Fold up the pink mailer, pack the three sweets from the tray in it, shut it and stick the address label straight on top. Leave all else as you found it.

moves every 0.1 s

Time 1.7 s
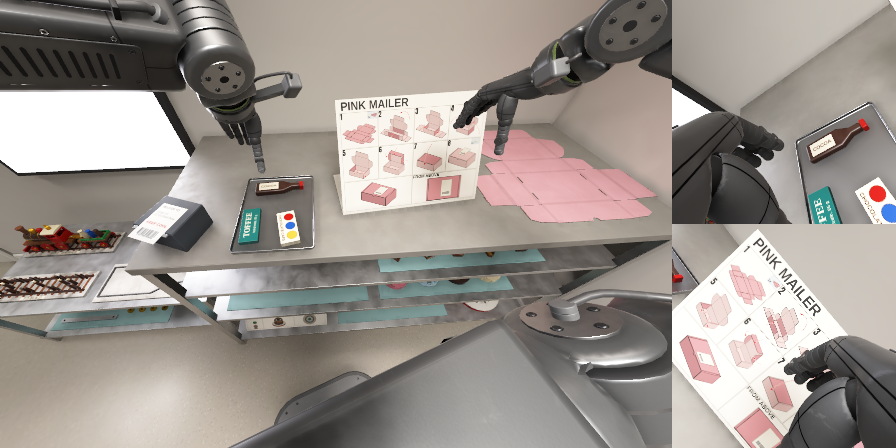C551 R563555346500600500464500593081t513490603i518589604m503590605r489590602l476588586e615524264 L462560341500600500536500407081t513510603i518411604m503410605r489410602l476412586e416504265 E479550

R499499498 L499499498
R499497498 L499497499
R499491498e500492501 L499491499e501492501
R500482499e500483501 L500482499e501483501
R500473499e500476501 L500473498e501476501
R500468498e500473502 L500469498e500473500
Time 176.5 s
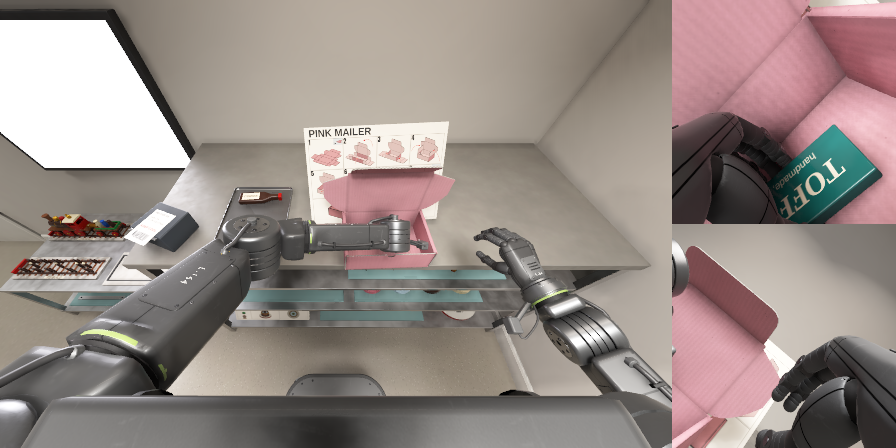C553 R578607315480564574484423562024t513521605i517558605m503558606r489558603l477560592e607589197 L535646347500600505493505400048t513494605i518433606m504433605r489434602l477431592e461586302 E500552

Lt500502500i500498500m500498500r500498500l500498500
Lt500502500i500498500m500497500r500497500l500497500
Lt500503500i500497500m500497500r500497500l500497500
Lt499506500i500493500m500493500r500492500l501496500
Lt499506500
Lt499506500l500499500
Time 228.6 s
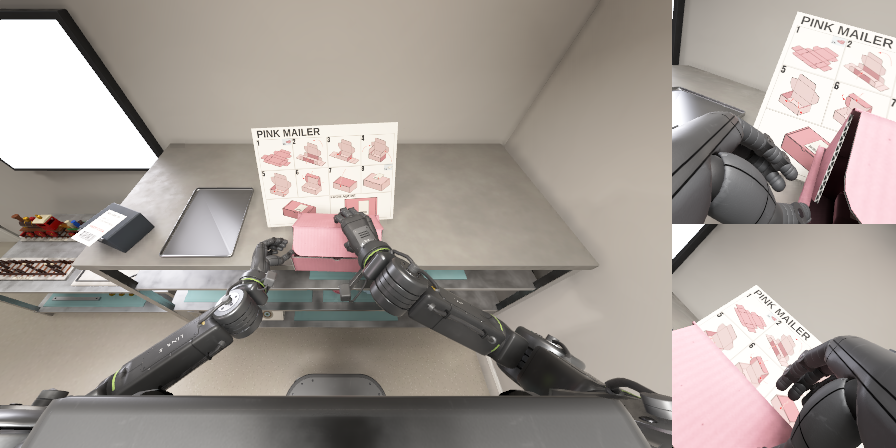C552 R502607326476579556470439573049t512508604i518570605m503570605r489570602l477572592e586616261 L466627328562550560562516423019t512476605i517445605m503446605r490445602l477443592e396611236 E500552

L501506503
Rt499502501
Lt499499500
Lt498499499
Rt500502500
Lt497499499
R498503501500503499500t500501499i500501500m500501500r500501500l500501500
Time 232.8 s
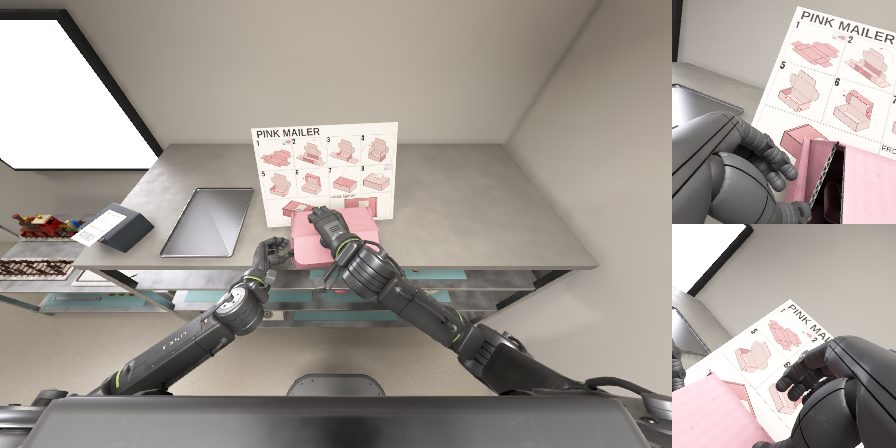C552 R486610329472582550460443572046t512511604i518569605m503570605r489571602l477573592e571621264 L466628329563550560562515423018t513476605i517445605m503446605r490445602l477443592e396612236 E500552

R480499496500498500500t500493500
R486500497500499500500 Lt490507500
Rt501497500
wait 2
Rt502500500
Rt502500501
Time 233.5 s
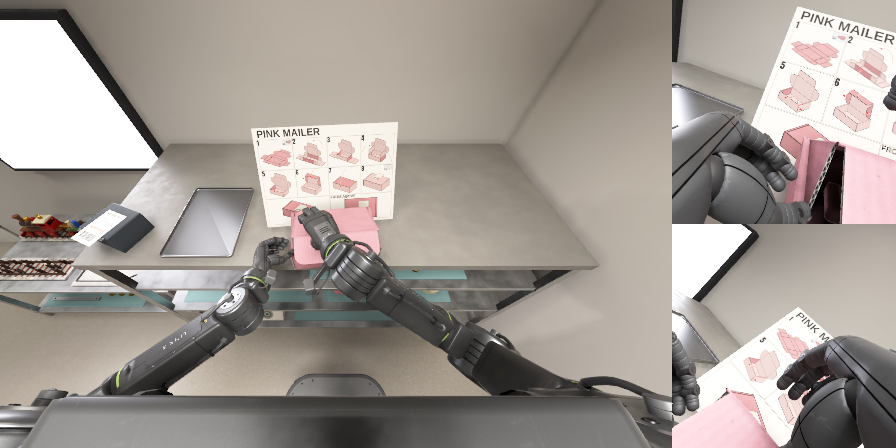C552 R482610328472582550459443571052t512506604i518570605m503570605r489571602l477573592e566622265 L466628329563549560562515423018t513476605i517445605m503445605r490445602l477443592e396612236 E500552

R501499497 Lt490507499
R501498493t502501501
R502497489t501501500
R502495486t500502500
R502496487t499501499
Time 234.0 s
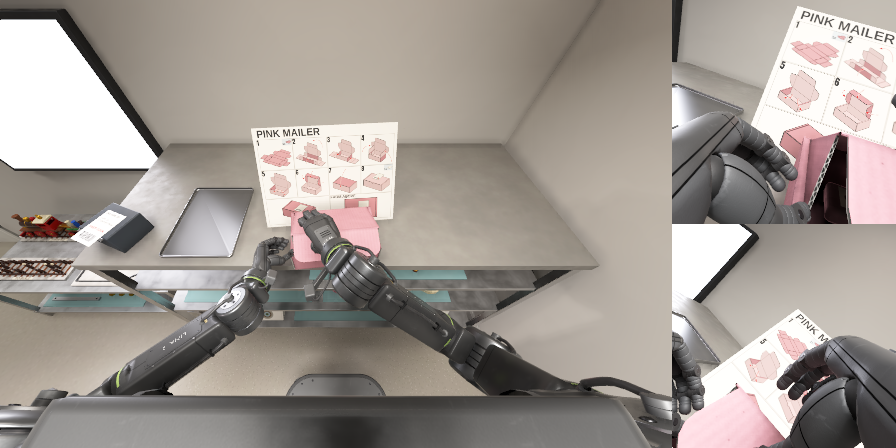C552 R482609325471582550459443571050t514508605i518570605m503570605r489571602l477573592e567623263 L466628329563549560562515423019t513476604i517445605m503446605r490445602l477443592e396612236 E500552

hold
hold
Lt490506500
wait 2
R500504502
R500508506t500499500i500501500m500501500l500501500 Lt490506501
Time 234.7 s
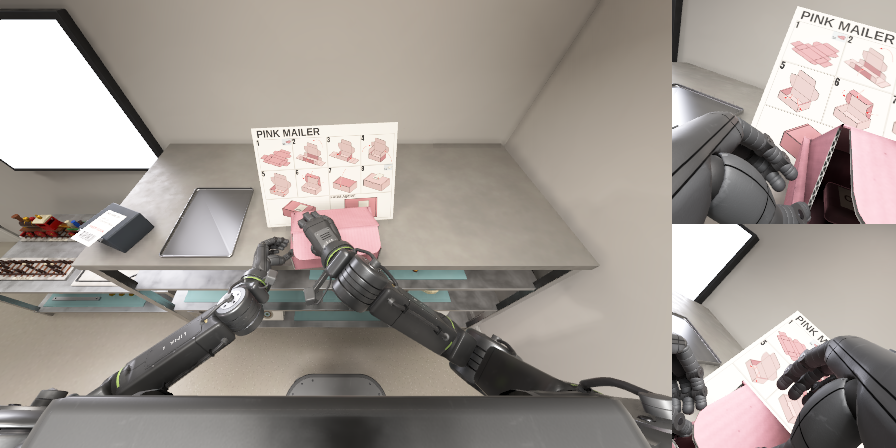C552 R483609324471582550459443571050t513508604i518570605m503570605r489571602l477573592e567623262 L466628329563549560562515423019t513476604i517445605m503445605r490445602l477443592e396612236 E500552

R500511510501500501500
R500511512504500502500
R500510512508500505500t499500501 Lt489507500
R501509511512500507500t499501501
R501506508t498503500
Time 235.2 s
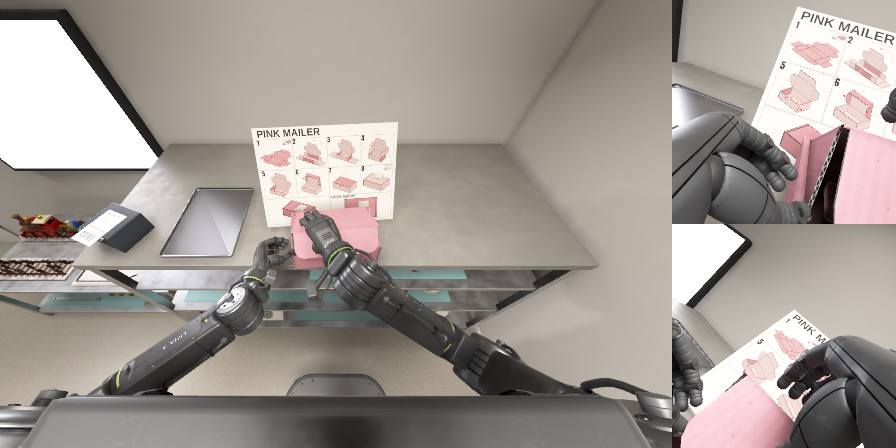C552 R482613329468577555462436567055t514504605i518571605m503571605r489571602l476574592e568624260 L466628329563549560562515423018t513476605i517445605m503446605r490445602l477443592e396612236 E500552

R501504504506500503500
Rt497505500
Lt490507499
Rt497506500
hold
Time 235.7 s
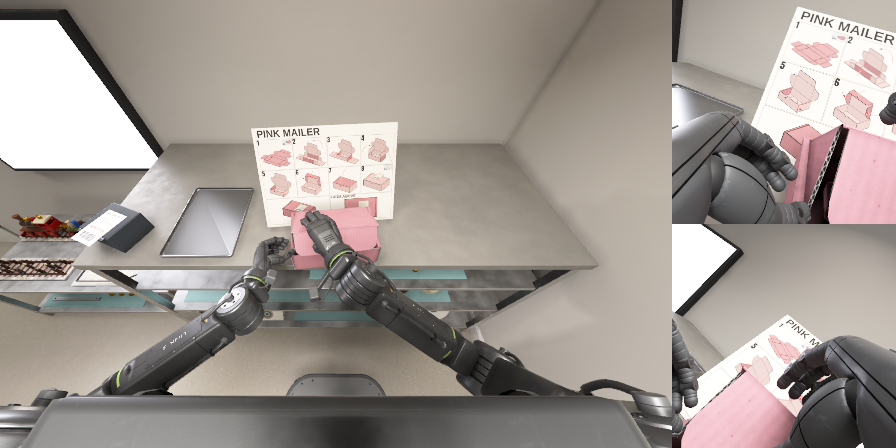C552 R482614330466574559464432564054t514505605i518571605m503571605r489571602l476574592e569624257 L466628329563549560562515423018t513476604i517445605m503445605r490445602l477443592e396612236 E500552

Rt496506500
R499500503497500498500t498502500i500499500r500499500l501498500 Lt490507500
R498502509491500495500t499506500i500497500m500498500
R498504513489500493500t499511500i500494500m500497500r500498500l500498500
R498506514490499494500t500516499i500492500m500496500e497491526
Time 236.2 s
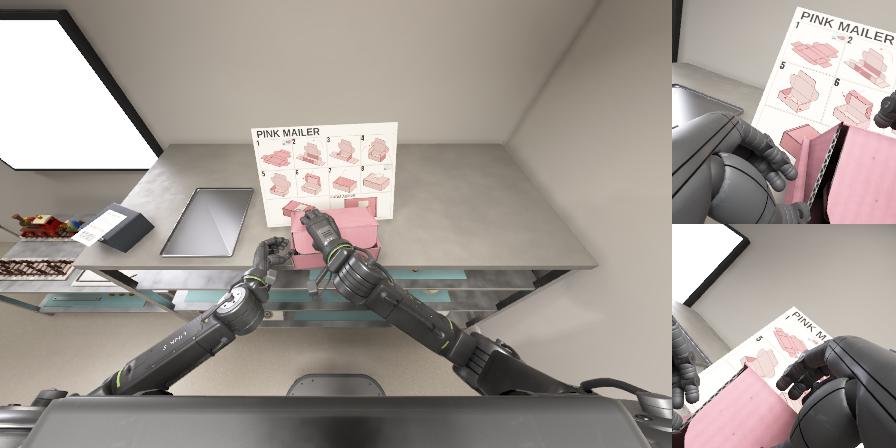C552 R482615332469579553461439569050t514507605i518568605m503570605r489570602l477571592e568623262 L466628329563549560562515423018t513476604i517445605m503446605r490445602l477443592e396612236 E500552

R499506511494499496500t499517498i500493499m500496499e499493518 Lt490507500
Rt499500500i500503500m500501500e500496510
R500502503499500499500i500505500m500501500
Rt498496500i500505501
Ri500502500
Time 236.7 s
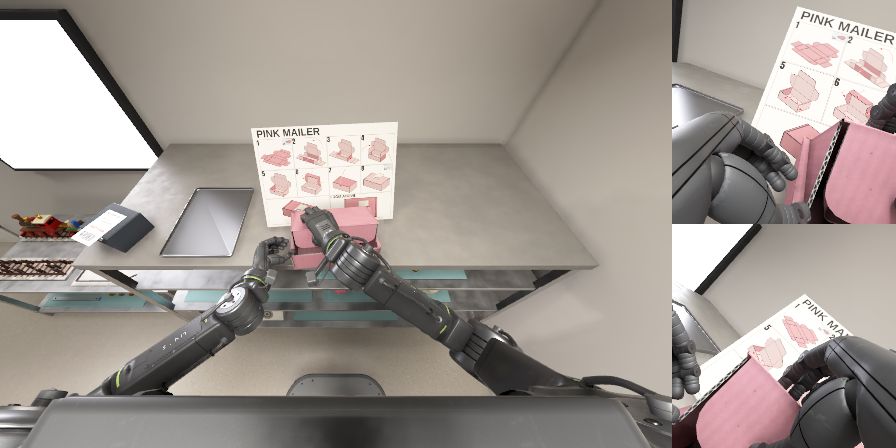C552 R482616334472583548459444572046t514510605i518569605m503568605r489569602l477571592e567621266 L466628329563549560562515423019t513476604i517445605m503445605r490445602l477443592e396612236 E500552

Lt490507500
Rt497500500i500499500
R500501500
R500505499t496501500
R500510497 Lt491507500
R501513496503500501500t496502500
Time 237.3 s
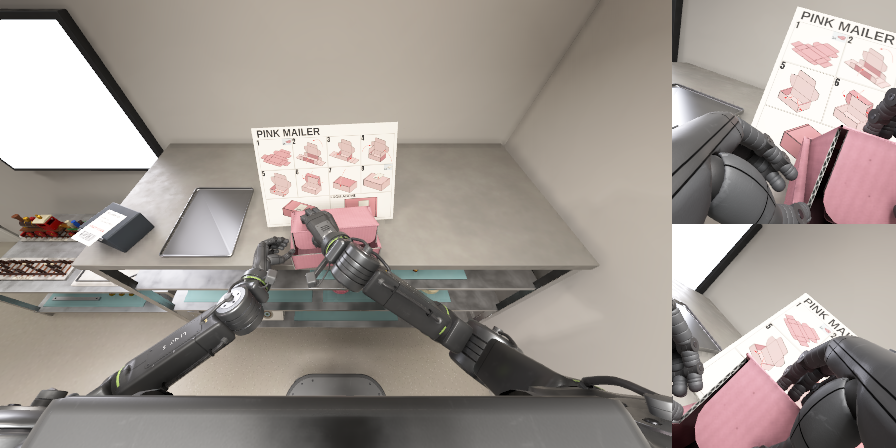C552 R482617334472583548459444572048t514508605i518569605m503568605r489569602l477571592e567622266 L466628329563549560562515423019t513476604i517445605m503445605r490445602l477443592e396612236 E500552

R501514495505500502500
R502514495507500504500t496502500
R502513494507499504500t496503500 L500501499
R502510495506499503500 L500496499
R501505496503500501500t499500500m500498500r500498500l500499500 L500489498t491506500
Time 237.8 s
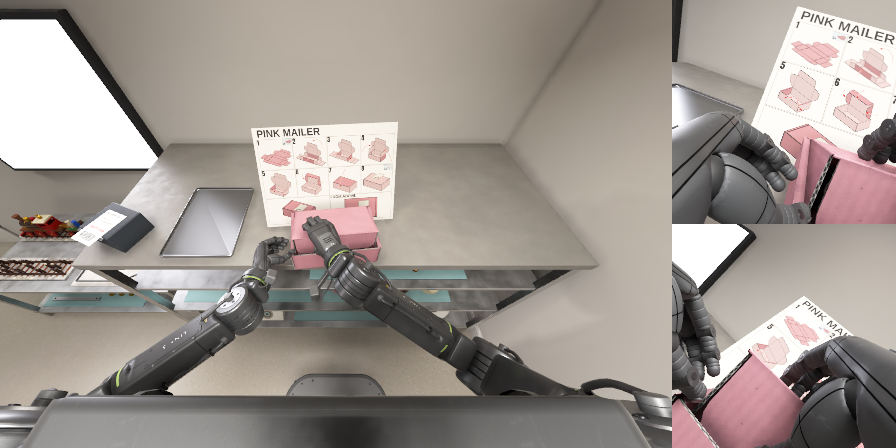C552 R482622332469578554461437567047t512510605i518570606m503568605r489569602l477571592e569624258 L466628329563550560562515423020t512477604i517445605m503446605r490445602l477443592e396612236 E500552

R501501494497500498500t501507499i500495499r500494500l500494500 L497484496e491492504
R501498491491500495500t500505500i500496500m500499500r500496500l500497500 L494481494t496502500
R502499487489500494500t499502500i500499500r500501500l500501500 L492481493t502498500
R503502484489499494500t499500500i500500501m500500499r500504500l500504500 L491482493500501500500t507498500i500497500m500497500r500497500l500497500
R503508484491499494500t499498500i500501500m500501500r500505500l500504500 L488487496502507502500t507504500i500492500m500491500r500491500l500491500
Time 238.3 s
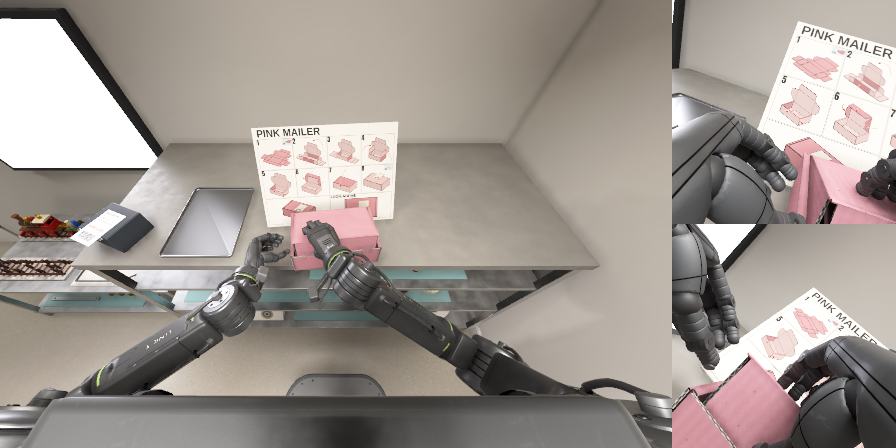C553 R483623329472583548459445572046t513511605i518571605m503569605r489566602l477569592e569623259 L464621327563550560562515423023t506481605i517445605m503445605r490445602l477443592e392608236 E500552

R504512486492500495500t500499500i500499500m500499500r500502500l500501500 L485493500504513503500t505507500i500490500m500489500r500490500l500490500
R503515489494500496500t500498500i500499500m500499500r500502500l500501500 L481498504505518504500r500492500l500492500
R502517491494500497500t500496500i500501500m500501500r500504500l500503500e503499498 L480500505506519504500t501503500
R502517494t500494500i500504500m500505500r500506500l500505499 L480500505506520505500
R502516495496500498500i500505500r500505500 L481500505506520505500
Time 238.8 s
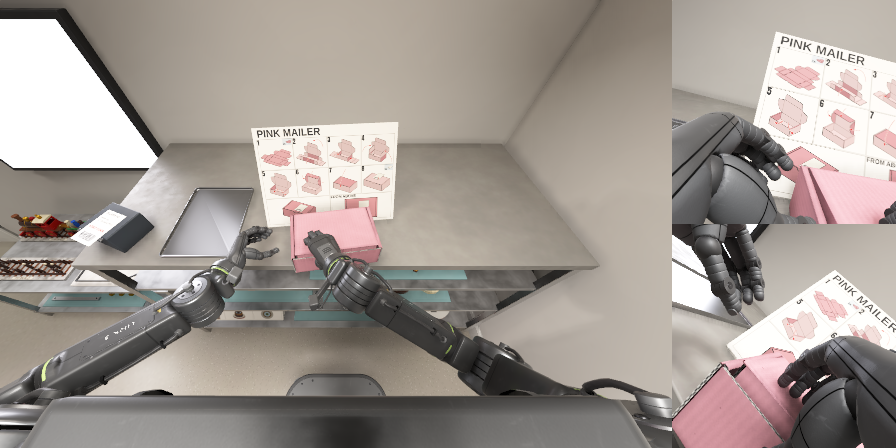C553 R484629323478590538455456578055t512507605i518574606m503574605r489573602l476574592e570624258 L457619328573550548542524412040t512487605i517435605m503434605r489434602l477432592e381594236 E500552

R502513497t500496500m501504500l501503499 L480500504506520505500
R503507498499500499500t500503500i500499500m501498500r500497500l501497500 L479500505506520505500
R510492495502500501500i500491500m500490500r500495500l500494500 L478500504507520506500
R520477492505501503500i500490500m500488501 L476500504507519507500
R535472494508503504500t500504500i500491500m500495500r500495500l500495500 L473500502509518509500
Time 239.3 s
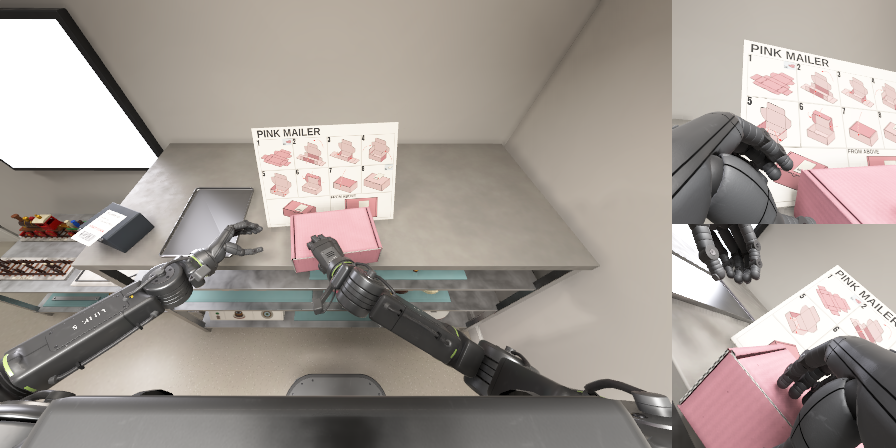C553 R487629322478589539455455578050t512507605i518570606m503569605r489571602l477570592e573623256 L448620330580552530513534407040t512487605i517435605m503434605r489434602l477432592e377588234 E500552

R548475498509505504500t500504500m500496500r500495500 L470500500510515510500e506511489
R556481503508507503500m500498500l500498500 L466500498512510512500
R558484506508507503500t500499500m500499500e547481480 L463500495514505513500
R559486507508507503500t501508499i500495499m500498499e547477478 L461499494516501514500
R560487507508507503500t500502500i500499500m500499500e546474476 L461499492516499514500
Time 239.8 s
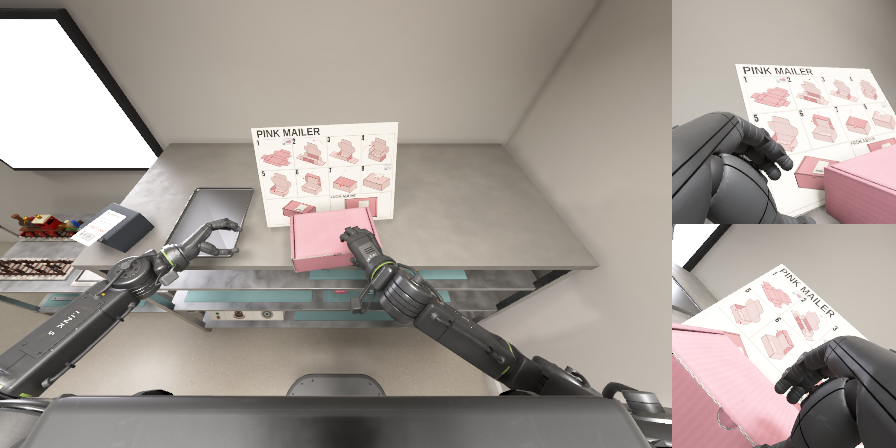C553 R509621323477583551465444575042t512511605i518565605m503566605r489566602l477567592e591617248 L433620329574560529492551414040t512487605i517435605m503434605r489434602l477432592e380592227 E500552

R560487507508508503500t500506500i500497500m500498500e542473474 L461499492516497514500
R560487507508508503500t500499500i500502500m500501500 L461500492517497513500
R560487507508508503500m500501500 L461500492517496513500
R559487507508507503500 L460500492517496513500
R559487507508507503500 L458499493516495514500
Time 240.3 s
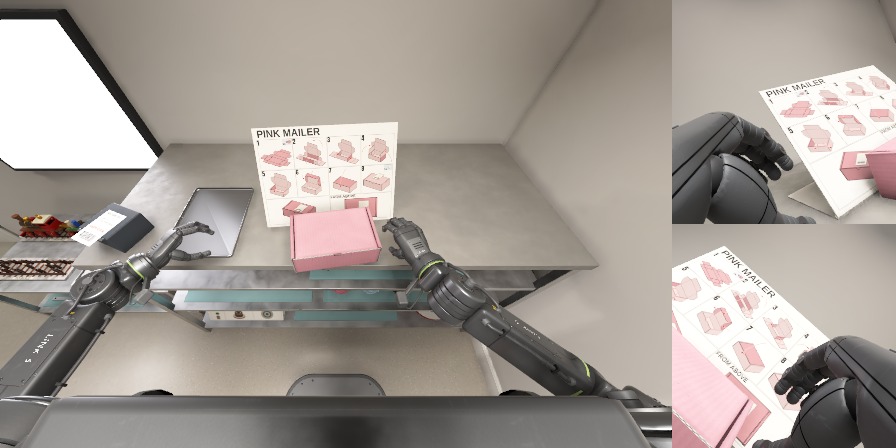C552 R534615327479576562475435572039t513514604i518565605m503566605r489566602l477568591e608605237 L415620327560564547484568428040t512487605i517435605m503434605r489434602l477432592e386599218 E500552

R556488507508507503500 L455499494515493514500
R540492505 L452499497513491514500
R522496502 L448499499512489514500e513513497
R509499501501502500500 L445498501511487513500
L446499502510487512500
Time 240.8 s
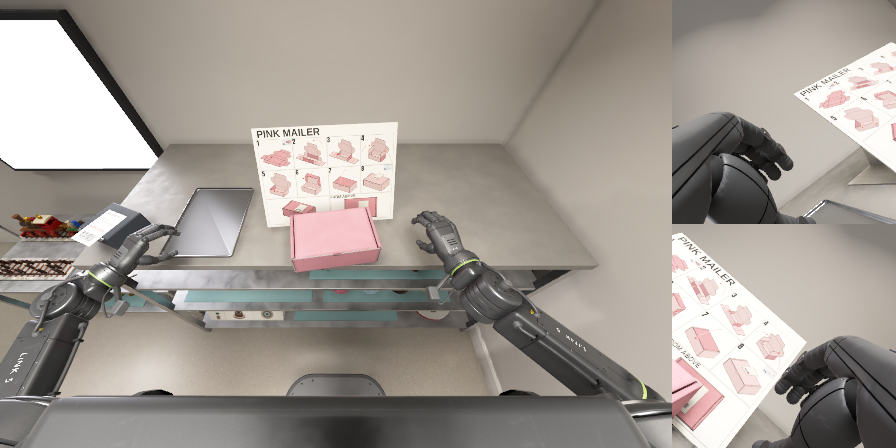C552 R548612330481571568481429568040t513513604i518565605m503566605r489566602l477568591e613598229 L394620327540563566478577440040t512487605i517435605m503434605r489434602l477432592e392604215 E500552

L462499502507490508500
R500500499 L480499501504494505500
hold
hold
hold
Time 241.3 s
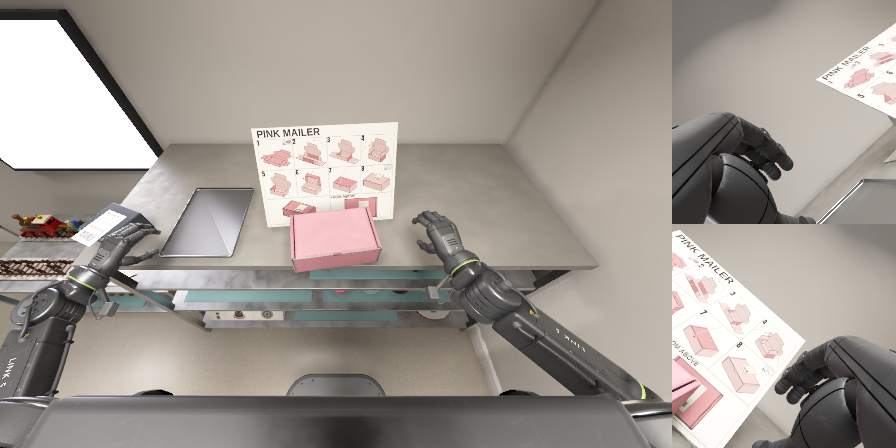C552 R549612330482571568482429568040t513513604i518565605m503566605r489566602l477568591e612599229 L384619328529562573477579443040t512487605i517435605m503434605r489434602l477432592e393606216 E500552

hold
hold
B500503500
B499510500
B497521500
B496533500
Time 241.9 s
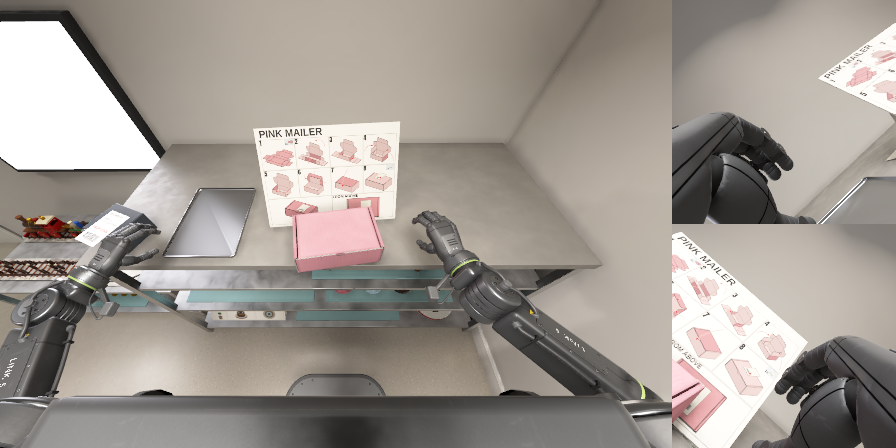C553 R548613330481571568482429569040t513513604i518565605m503566605r489566602l477568591e610599228 L383619327528562573477579443040t512487605i517435605m503434605r489434602l477432592e391606216 E500552

B495543500
B494551500
B494556500
B494560500
B493561501
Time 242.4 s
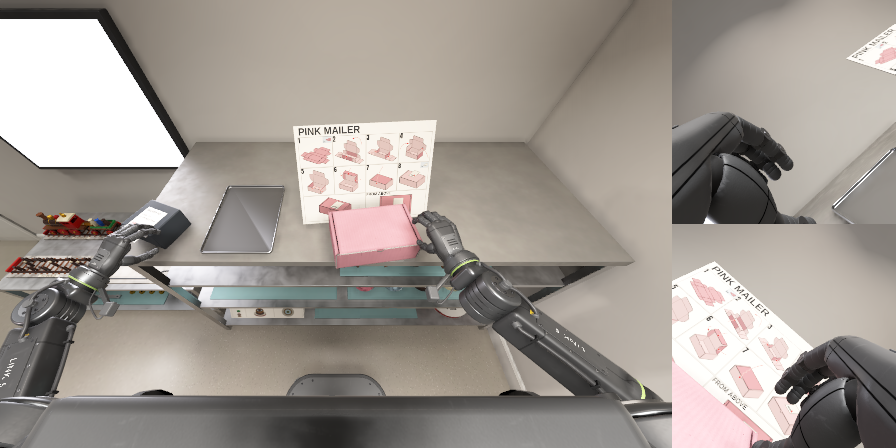C552 R549612330481571568482429568040t513513604i518565605m503566605r489566602l477568591e612599229 L384619328529562573477579443040t512487605i517435605m503434605r489434602l477432592e393606216 E500552

B493560501
B493557500
B494552500
B495545500
B496537500
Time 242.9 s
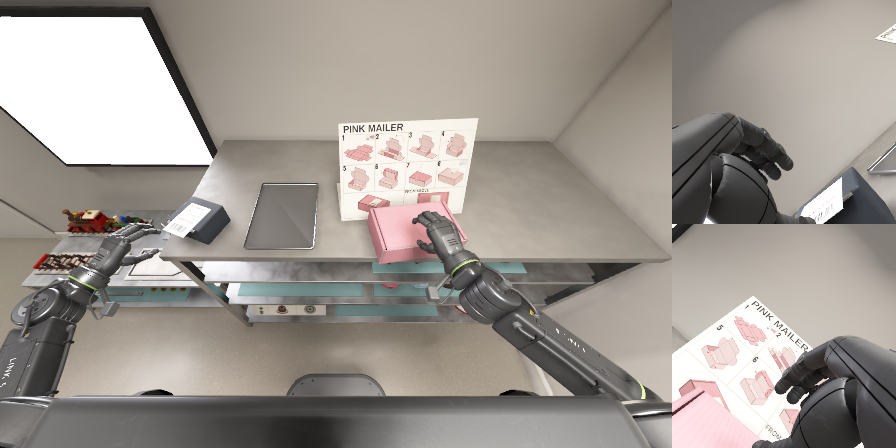C552 R549612330482571568482429568040t513513604i518565605m503566605r489566602l477568591e614599229 L384620328529561573477579443040t512487605i517435605m503434605r489434602l477432592e394606216 E500552

B497527500
B498515500
hold
hold
hold
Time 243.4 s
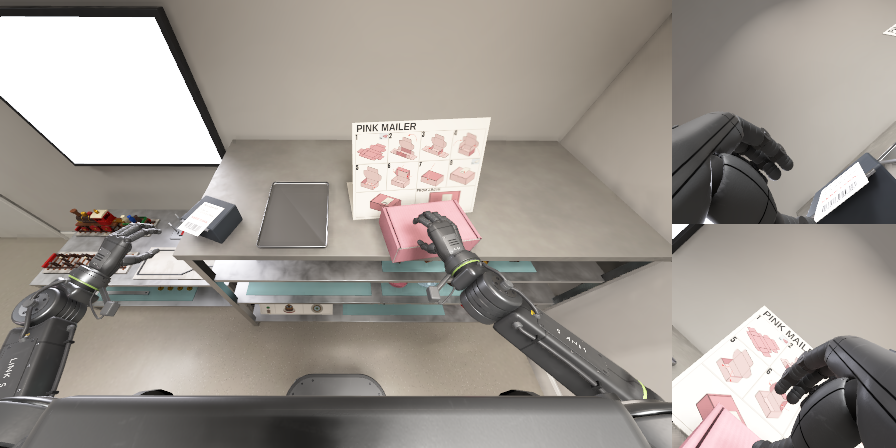C552 R549612330482571568482429569040t513513604i518565605m503566605r489566602l477568591e613599228 L384619328529562573477579443040t512487605i517435605m503434605r489434602l477432592e394606216 E500552

hold
L497501499
hold
hold
hold
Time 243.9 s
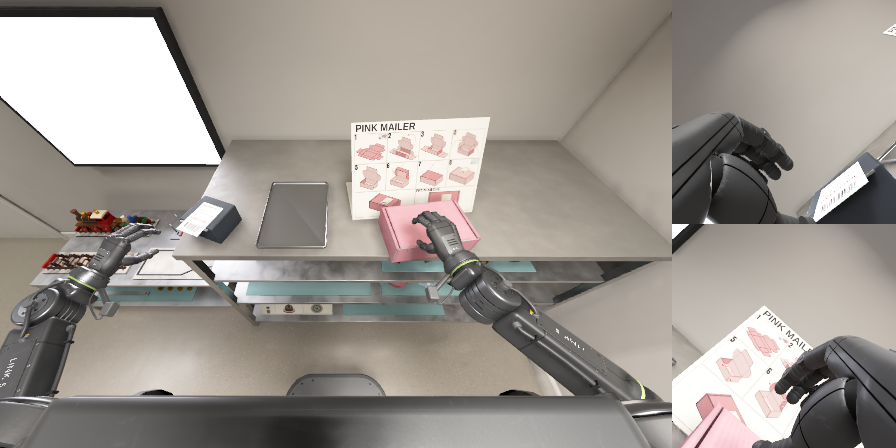C552 R549612330482571568482429568040t513513604i518565605m503566605r489566602l477568591e613599229 L384620328529562573477579443040t512487605i517435605m503434605r489434602l477432592e394606216 E500552

L506511508504500499500
L511523517508500497500
L515531524510500496500
L516531526510500496500
L515522524507500497500
